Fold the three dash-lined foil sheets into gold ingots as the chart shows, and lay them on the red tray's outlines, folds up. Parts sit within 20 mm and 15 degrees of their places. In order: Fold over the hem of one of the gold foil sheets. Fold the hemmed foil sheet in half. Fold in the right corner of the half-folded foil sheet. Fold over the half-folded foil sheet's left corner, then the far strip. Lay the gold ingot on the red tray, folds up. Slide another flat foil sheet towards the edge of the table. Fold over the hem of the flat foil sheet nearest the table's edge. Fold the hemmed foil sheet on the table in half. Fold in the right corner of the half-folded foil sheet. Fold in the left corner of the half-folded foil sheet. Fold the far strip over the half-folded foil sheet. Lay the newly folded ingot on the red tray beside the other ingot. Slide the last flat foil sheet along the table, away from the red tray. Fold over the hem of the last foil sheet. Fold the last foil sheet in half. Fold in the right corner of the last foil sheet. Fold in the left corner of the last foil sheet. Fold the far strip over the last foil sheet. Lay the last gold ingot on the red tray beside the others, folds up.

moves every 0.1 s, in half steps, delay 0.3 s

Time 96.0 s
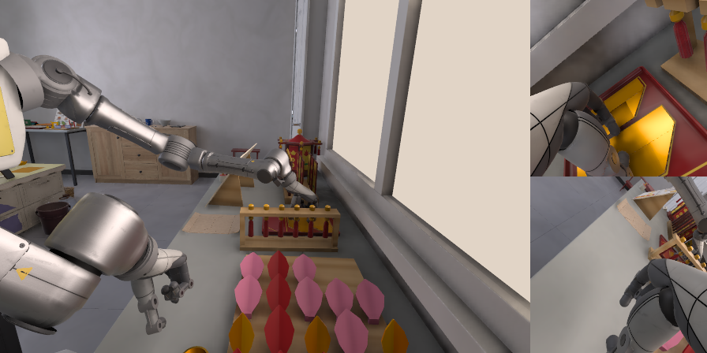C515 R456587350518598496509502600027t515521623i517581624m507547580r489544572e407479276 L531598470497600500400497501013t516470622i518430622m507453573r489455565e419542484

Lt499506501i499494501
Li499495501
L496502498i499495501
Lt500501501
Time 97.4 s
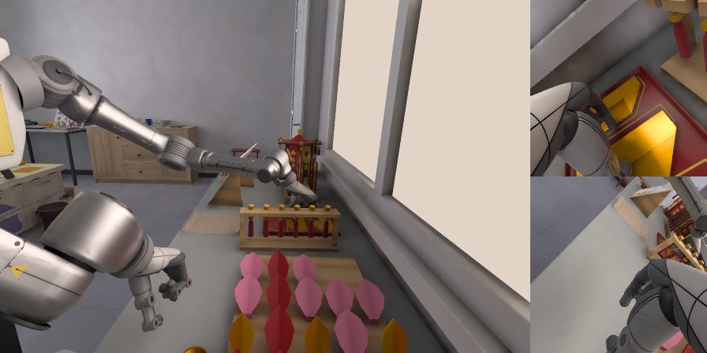C515 R452586353517598496519501598027t515521623i517581624m507547580r489544572e406479274 L531597470497600500400497501029t515480623i516417624m507453580r489457572e419542484

R430496539510558498500 L454448502502514504500
R432496541510558498500 L426458501502522506500
R432500541510558500500 L400472502502526506500
R432500541508556500500e514574537 L388484503502528506500
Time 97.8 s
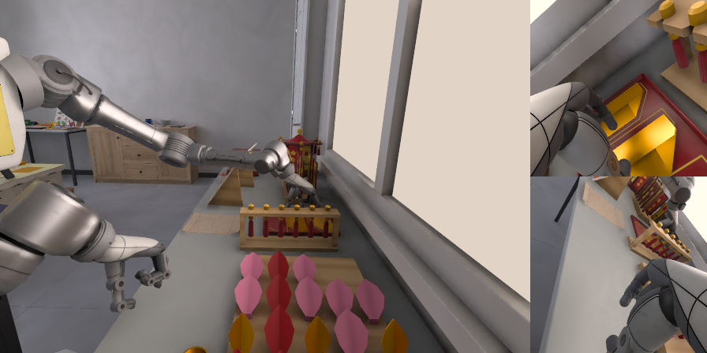C515 R440585360515599496553495585027t515521623i517581624m507547580r489544572e404483271 L528590470496600501400496505027t515479622i517419624m507453580r489457572e418540488

R432500541508556498500e518580551 L384492501502528508500
R432502539508558498500e515592563 L384498501502528510500e431474565
R432506539508558500500e509602572 L384498501502528510500
R434512539508558500500e499612582 L384498501500528510500
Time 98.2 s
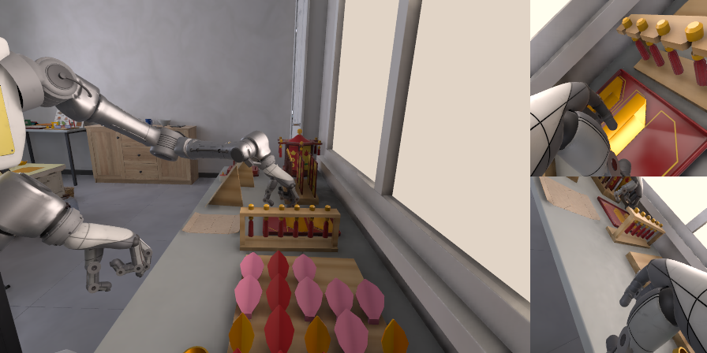C515 R424584370513599497586490551027t515521623i517581624m507547580r489544572e407501277 L504585471493600505404492525027t515479622i517419623m507453580r489457572e401537506

R438518537508556498500e486616584 L384500501500528508500
R451524528506544498500e481596569 L384502501502528508500
R469522519504530498500 L384504501502528510500
R486516509500516500500 L390518501502528510500
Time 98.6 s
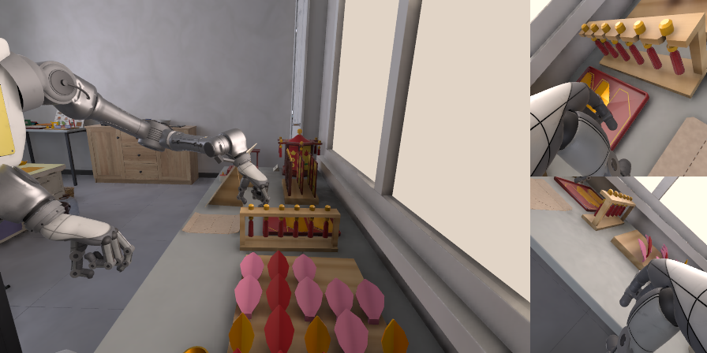C515 R411587378512599499599488510027t515521623i517581624m507547580r489544572e406524292 L480585472489599508411487544027t515479622i517419623m507453580r489457572e384530519

R494506504 L400532500502528508500
L426542501502522506500
L456538500502516506500
L480524499500508504500
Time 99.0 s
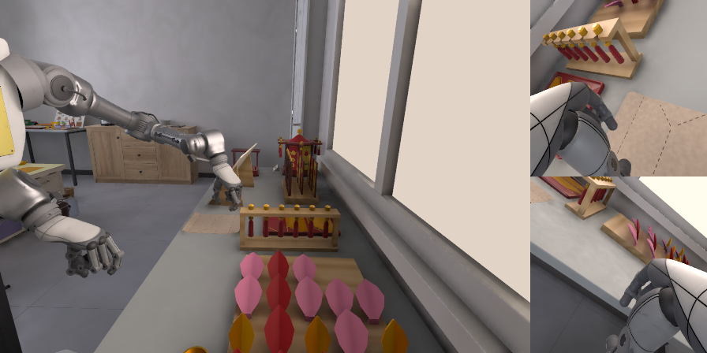C515 R407590380512599499599488496027t515521623i517581624m507547580r489544572e403533299 L460588473486598512421482559027t515479622i517419623m507453580r489457572e373524525

hold
hold
hold
hold
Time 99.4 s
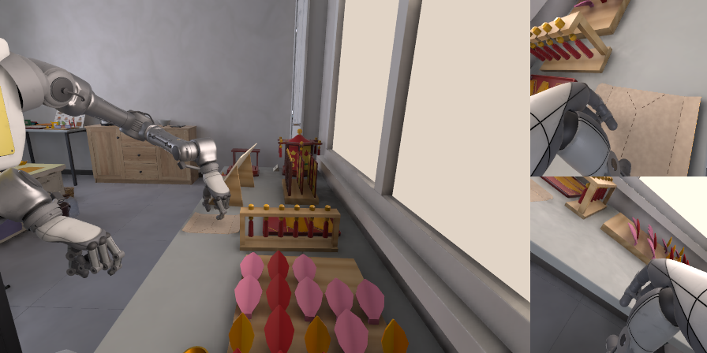C515 R407590380512599499599488496027t515521623i517581624m507547580r489544572e403533299 L452594473485598514428479566027t515479622i517419623m507453580r489457572e368523526

hold
L498498500
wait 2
L498510500
L498524500
L498522500
L498512494
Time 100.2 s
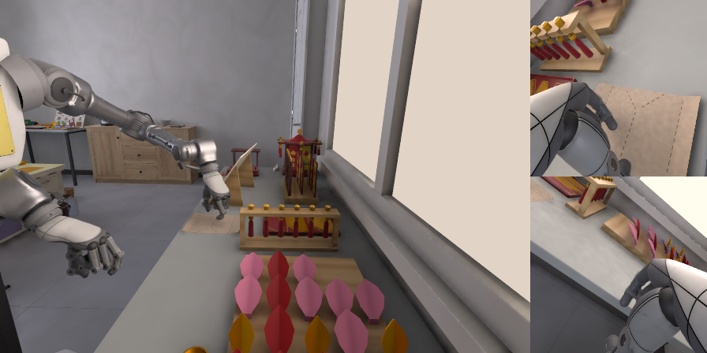C515 R407590380512599499599488496027t515521623i517581624m507547580r489544572e403533299 L452594473485598514428479566027t515479622i517419623m507453580r489457572e368524526

L493504478
L486502457
L481502437
L479502423i499497502e509548474
